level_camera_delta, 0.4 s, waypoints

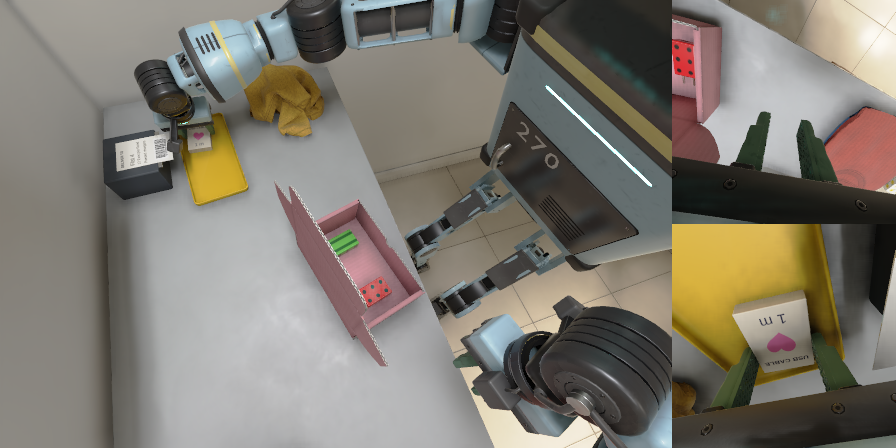R -314 626 535, -7 94 33, -97 1 -23, 54. L 212 466 -9, -7 100 -5, 52 0 -85, 29. Base. Camera 646, 5 91 42, 100 -5 0

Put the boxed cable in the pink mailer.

R504450501499490501497 L500500500 B500500500
